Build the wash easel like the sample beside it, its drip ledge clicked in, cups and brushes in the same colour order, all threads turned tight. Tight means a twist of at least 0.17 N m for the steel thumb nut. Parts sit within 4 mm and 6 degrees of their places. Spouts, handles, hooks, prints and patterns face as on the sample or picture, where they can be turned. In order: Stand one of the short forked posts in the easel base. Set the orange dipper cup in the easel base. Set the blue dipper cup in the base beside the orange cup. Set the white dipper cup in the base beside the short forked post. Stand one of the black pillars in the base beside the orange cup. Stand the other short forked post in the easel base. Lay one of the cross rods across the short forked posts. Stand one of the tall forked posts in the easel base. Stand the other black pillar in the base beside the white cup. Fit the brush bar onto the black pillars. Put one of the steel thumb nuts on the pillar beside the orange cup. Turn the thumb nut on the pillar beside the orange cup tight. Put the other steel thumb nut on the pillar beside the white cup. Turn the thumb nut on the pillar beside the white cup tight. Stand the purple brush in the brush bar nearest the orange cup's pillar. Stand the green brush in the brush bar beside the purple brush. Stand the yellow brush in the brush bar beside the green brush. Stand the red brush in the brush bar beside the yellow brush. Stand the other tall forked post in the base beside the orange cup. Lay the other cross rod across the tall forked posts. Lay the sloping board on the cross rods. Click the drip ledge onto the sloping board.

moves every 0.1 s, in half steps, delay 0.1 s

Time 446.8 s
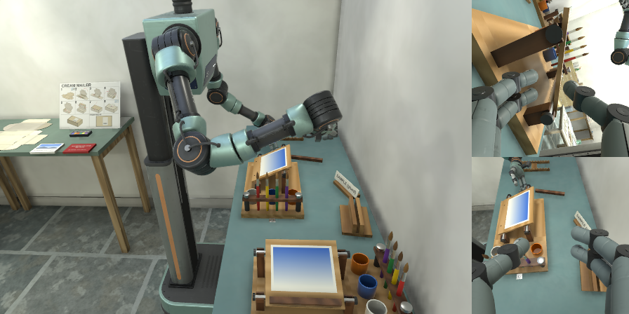C529 R550606462514561578599498485046t500468645i512531646m488531647e467595422 L531674578500513401460409488028t500523645i512478647m488478647e469618625

L524498560538500496500
L523498552538502494500
L522498546539502492500
L522498540539504492500
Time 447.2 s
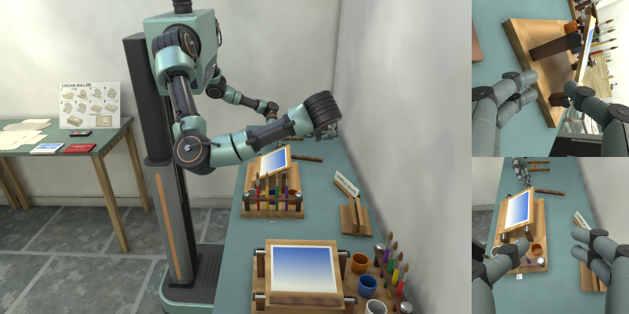C529 R550606462514561578599498485046t500468645i512531646m488531647e467595422 L537674589500539408457417465028t500523645i512478647m488478647e467614635

L521498534539504492500
L521498528539504492500
L518498522538504494500
L518500518538506494500
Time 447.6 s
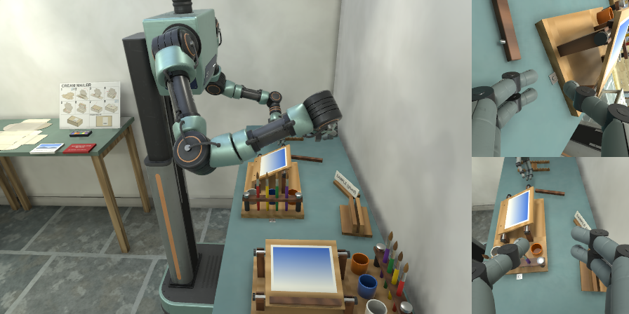C529 R550606462514561578599498485046t500468645i512531646m488531647e467595422 L541675597500563423451433445028t500523645i512478647m488478647e466611641

L520500516538506494500
L521500512540504496500
L523500508538502498500
L526500502540502498500
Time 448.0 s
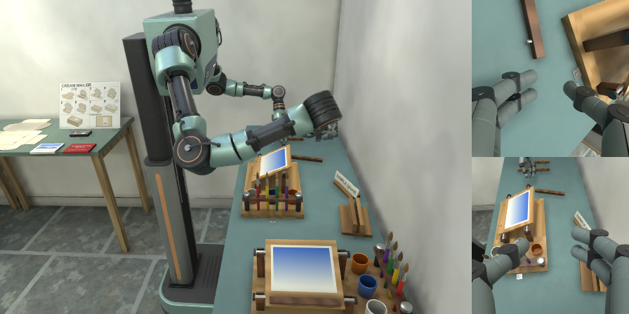C529 R550606462514561578599498485046t500468645i512531646m488531647e467595422 L546675600500582442448451430028t500523645i512478647m488478647e467611640

L527502493540500500500
L527502483540498500500
L523502472538496502500
L522504458536492503500
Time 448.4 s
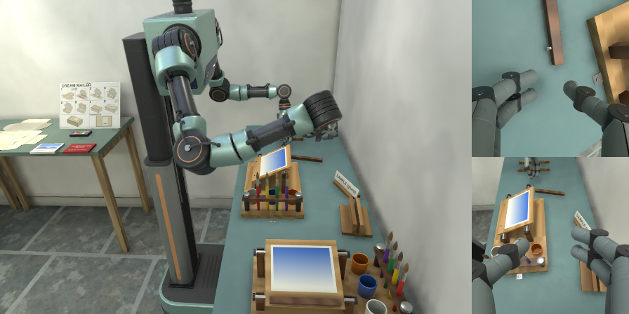C529 R550606462514561578599498485046t500468645i512531646m488531647e467595422 L551676599500594467448472419028t500523645i512478647m488478647e471616629

L523506448536486503500
L519514446536482503500
L514522456532480503500
L507532471524484502500
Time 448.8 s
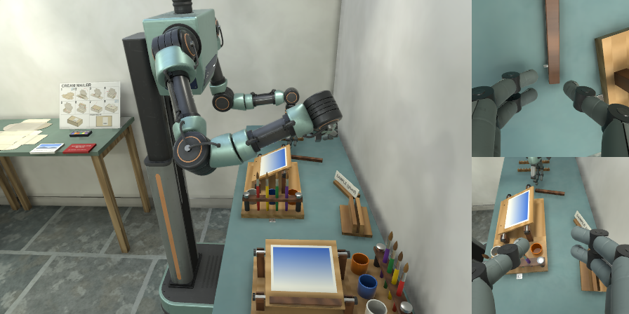C529 R550606462514561578599498485046t500468645i512531646m488531647e466595422 L556679589500600491457491410028t500523645i512478647m488478647e476621606

L503530490514490501500
L498516500506494499500
L498504504502498498500
hold
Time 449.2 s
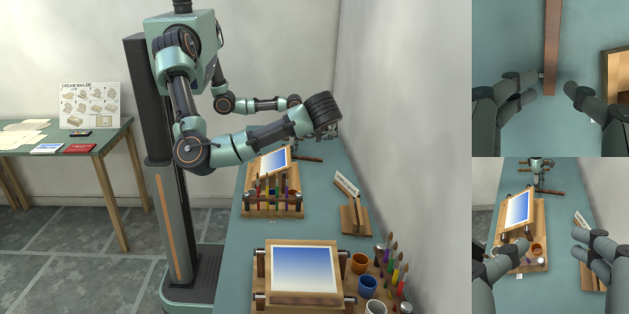C529 R550606462514561578599498485046t500468645i512531646m488531647e466595421 L557684586500600500464500407028t500523645i512478647m488478647e478622596

hold
L498514502
L496530502
L496538502
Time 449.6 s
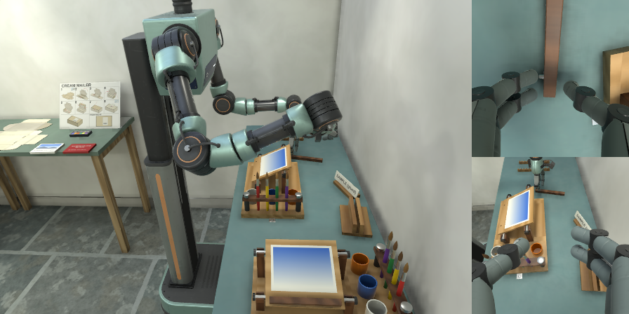C529 R550606462514561578599498485046t500468645i512531646m488531647e466595422 L557685586500600500463500407028t500523645i512478647m488478647e478622596

L498534502
L498522502
hold
hold
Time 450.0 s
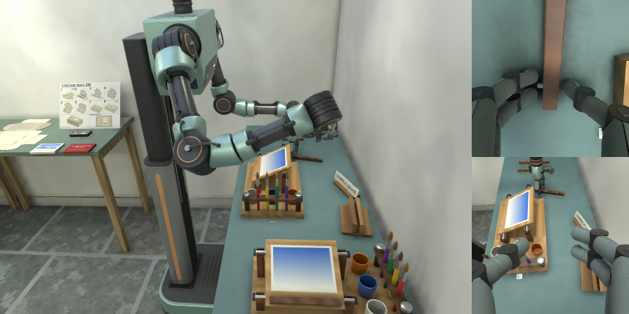C529 R550606462514561578599497485046t500468645i512531646m488531647e466595422 L557692587500600500463500407028t500523645i512479647m488478647e478622596

Lt500496500i500504500m500504500
Li500505500m500505500
Lt500496500i500505500m500505500
Lt500496500i500505500m500505500
Lt500496500i500505500m500505500
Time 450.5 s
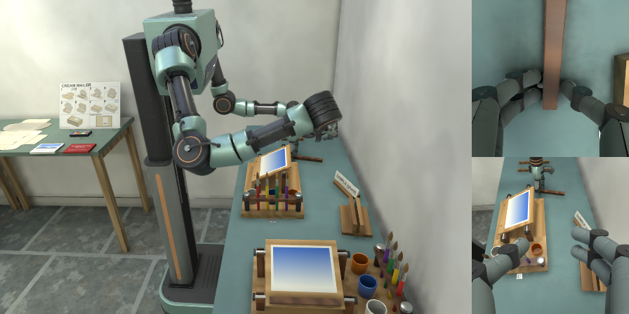C529 R550606462514561578599498485046t500468645i512531646m488531647e466595422 L556692587500600500463500407020t500520645i512482647m488482647e478622596

Lt500496500i500505500m500505500
Lt500501500i500503500m500502500
Lt500488495i500509496m500509496
Lt500476488i500518492m500518492
Lt500468481i500524487m500524487
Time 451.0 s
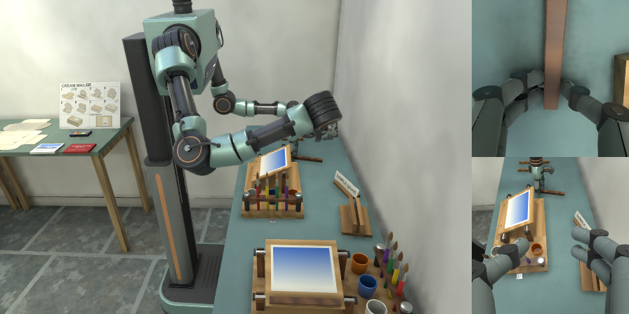C529 R550606462514561578599498485046t500468645i512531646m488531647e466595422 L556692587500600500463500407014t500517645i512486647m488486647e478622596

Lt500470482m500524488
Lt500470483i500525488
hold
hold
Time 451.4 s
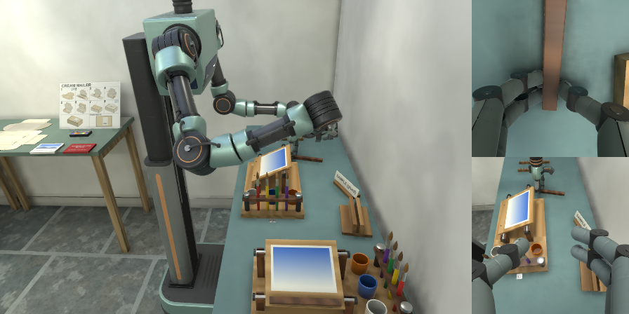C529 R550606462514561578599498485046t500468645i512531646m488531647e466595422 L556692586500600500463500407011t500515644i512487646m488487646e478622596

L501478492494500505500
L502458480489502509500
L506442453481502512500
L506440431475504516500
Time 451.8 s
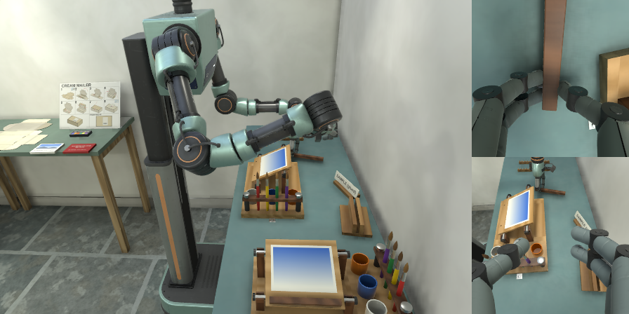C529 R550606462514561578599497485046t500468645i512531646m488531647e466595422 L557688584497600496463495407011t500515644i512487646m488487646e480621596

L508440419472504519500
L506442417470506521500
L505448423468506519500
L507448425466508519500
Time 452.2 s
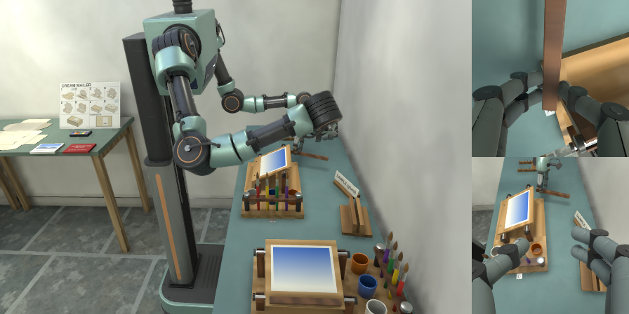C529 R550606462514561578599498485046t500468645i512531646m488531647e466595422 L558676569485596478462474411011t500515644i512487646m488487646e488619592

L505450429466508519500
L505450427466508519500
L505450427465508517500
L507450425465508517500
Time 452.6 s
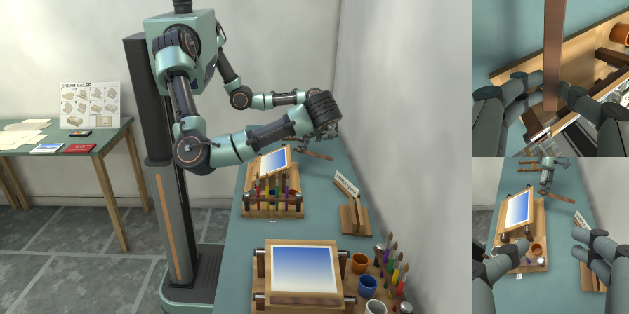C529 R550606462514561578599497485046t500468645i512531646m488531647e466595421 L559666553470586458463449422011t500515644i512487646m488487646e497615589

L507450425465508515500
L507448423463508516500
L504448419463508514500
L504446419465506513500
